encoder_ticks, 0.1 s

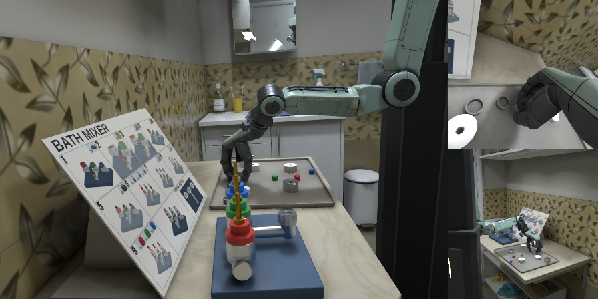R joints 49 4 91 -28 -71 51, 355 -436 31, 0 0 -100, -12 -99 0, 37, tips 20 28 149, 31 83 150, 8 83 150, -13 49 75. Torso joints 753. Base. Camera 1104 140 337, -75 -62 -23, -63 78 -7
2606,2098,3084,1729,1242,2631,37,20,28,149,31,83,150,8,83,150,-13,49,75,753,0,0,2048

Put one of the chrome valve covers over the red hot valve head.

2606,2098,3085,1729,1242,2631,21,20,38,147,30,76,148,8,79,149,-13,49,72,753,0,0,2048
